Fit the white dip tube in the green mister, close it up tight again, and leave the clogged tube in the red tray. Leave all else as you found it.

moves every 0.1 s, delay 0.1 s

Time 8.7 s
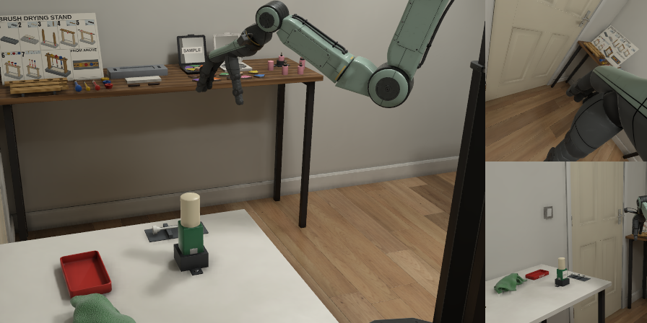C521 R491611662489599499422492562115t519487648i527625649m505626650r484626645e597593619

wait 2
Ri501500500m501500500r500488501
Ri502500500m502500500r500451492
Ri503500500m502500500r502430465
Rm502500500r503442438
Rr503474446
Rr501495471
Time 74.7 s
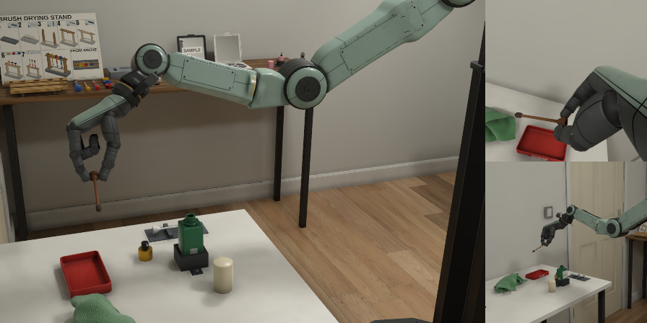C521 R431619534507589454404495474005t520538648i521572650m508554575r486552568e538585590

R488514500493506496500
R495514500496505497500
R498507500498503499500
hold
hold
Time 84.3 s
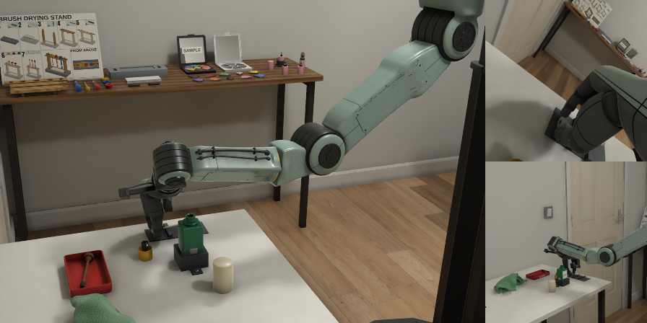C521 R457665567500599514466487593008t518536648i522574649m508552582r487548573e547618571

Rt501495501
Rt501498502i498502501m500501507r500500507
Rt501502501i499499501
Rt501506501i499497501r500500505
Rt501504500i500495500m500500502
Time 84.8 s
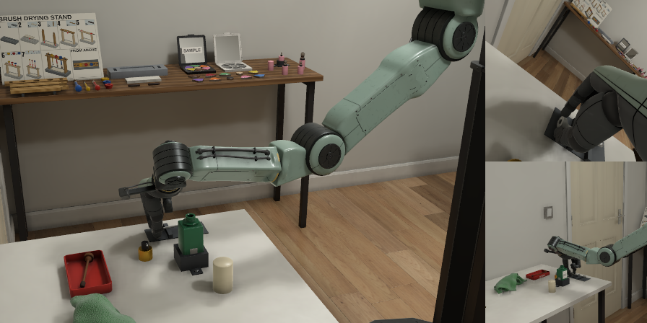C521 R457665567500599514466487593008t518536648i521574650m508553588r487548579e547618571

Rt501500500i500498499
Rt501505499i501493498m500500499r500500499
Rt502511497i502488496m500500496r500500496
Rt503516496i503485495
Rm500500496r500500496
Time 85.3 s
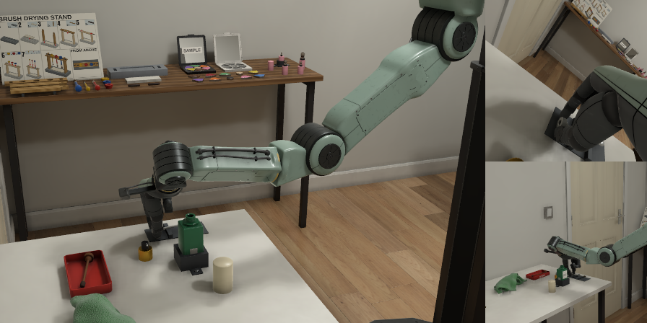C521 R457665566500599513466487593005t518537648i521571650m508553587r487548577e547618571

Rm500500496r500500497
Rm500500496r500500497
Rm500500496r500501497
Rm500500496r500501497
hold
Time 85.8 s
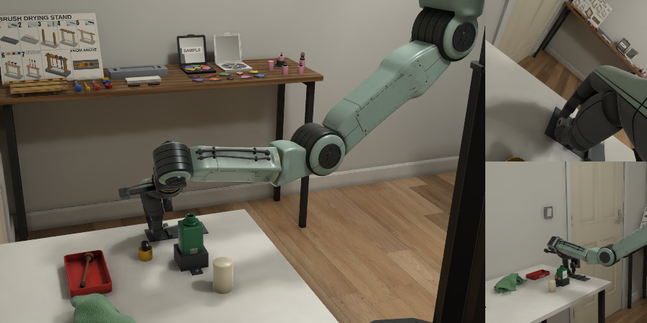C521 R457665566500599514466487593005t518538648i522570650m508553581r487549572e547618571

R500505502i501487496m500500497r500501497e501498500
R500498502e501491500
R500489502m500501497r500501498e501484500
R500478501e501480500
R501473500r500502499e500479500
